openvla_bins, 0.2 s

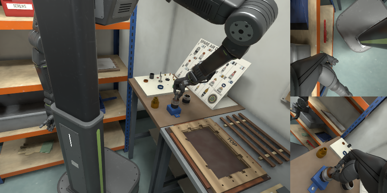R 159 -8 895, -10 82 56, -48 -53 69, 7, tips 14 26 104, 13 55 105, 6 38 53, -9 36 47, -18 35 43. L -547 176 1008, -41 86 -31, -4 -36 -93, 81, tips 13 10 103, 18 -89 104, 3 -90 105, -11 -90 102, -24 -88 86. Base. Camera 1375, 9 -83 -55

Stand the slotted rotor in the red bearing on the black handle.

128 129 129 128 128 128 0 128 128 128 128 128 128 128 128 128 128 128 128 128 128 128 128 128 128 128 128 128 255 128 128 128 128 128 128 128 128 128 128 128 128 128 128 128 128 128 128
